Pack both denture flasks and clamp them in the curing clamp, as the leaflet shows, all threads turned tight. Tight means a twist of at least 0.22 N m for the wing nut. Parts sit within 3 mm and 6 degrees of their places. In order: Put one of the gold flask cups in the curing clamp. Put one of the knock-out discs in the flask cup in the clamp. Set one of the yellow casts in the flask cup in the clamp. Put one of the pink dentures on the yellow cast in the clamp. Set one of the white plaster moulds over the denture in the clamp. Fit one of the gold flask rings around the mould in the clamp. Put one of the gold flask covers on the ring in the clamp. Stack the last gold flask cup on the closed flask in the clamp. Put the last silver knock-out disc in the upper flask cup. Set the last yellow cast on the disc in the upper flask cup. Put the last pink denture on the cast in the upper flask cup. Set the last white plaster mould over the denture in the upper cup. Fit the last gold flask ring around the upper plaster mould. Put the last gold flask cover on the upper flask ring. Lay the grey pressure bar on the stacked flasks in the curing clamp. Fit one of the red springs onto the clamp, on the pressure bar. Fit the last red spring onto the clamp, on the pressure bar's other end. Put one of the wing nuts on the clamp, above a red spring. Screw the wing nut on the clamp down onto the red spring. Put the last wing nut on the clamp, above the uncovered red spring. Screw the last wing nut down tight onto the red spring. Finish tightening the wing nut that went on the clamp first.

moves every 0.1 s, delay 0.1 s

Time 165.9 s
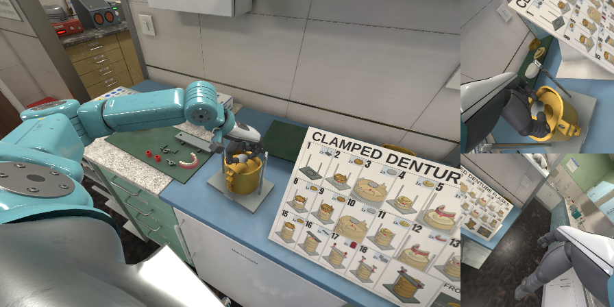C544 R622523193500600500564500577096t515488623i521606624m504606625e589528130 L510603349499600500409499459018t516479607i518436609m506455565e416560332 E540544

L500505500
L500506500500500500500
L500506500
L500505500
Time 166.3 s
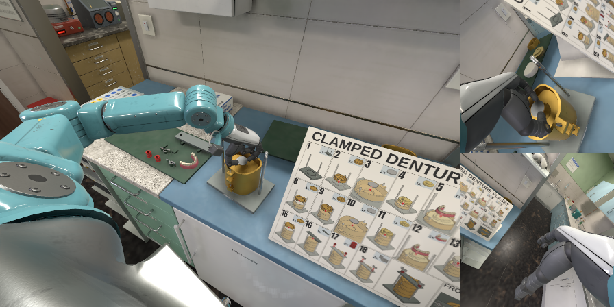C544 R622523193500600500564500577096t515488623i521606624m504606625e589528130 L510605349499600500409499459018t516479607i518436609m506455565e416561331 E540544

L500504500
L500504500
L500500500
hold
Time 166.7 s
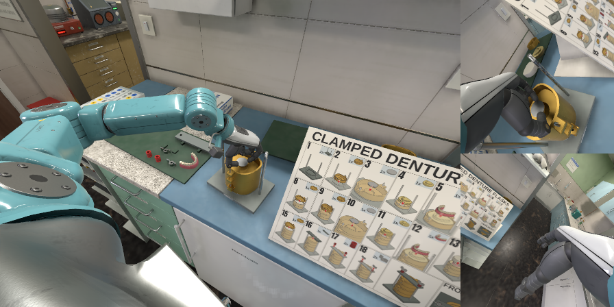C544 R622523193500600500564500577096t515488623i521606624m504606625e589528130 L510606349499600500409499459018t516479607i518437609m506455565e416561331 E540544

hold
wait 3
Lt500499499i501503498
Lt500499500i500501500
L500500500t500501500i500499500
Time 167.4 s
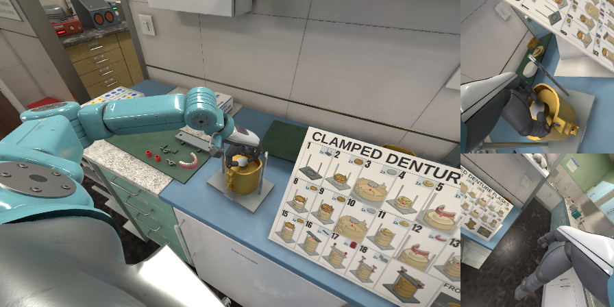C544 R622523193500600500564500577096t515488623i521606624m504606625e589528130 L510606349499600500409499459018t516479607i518437609m506455565e416561331 E540544

Lt500502500i500498500
Lt500503500i500497500
Lt498504500i499496500
Lt499508503i498487500m500501504
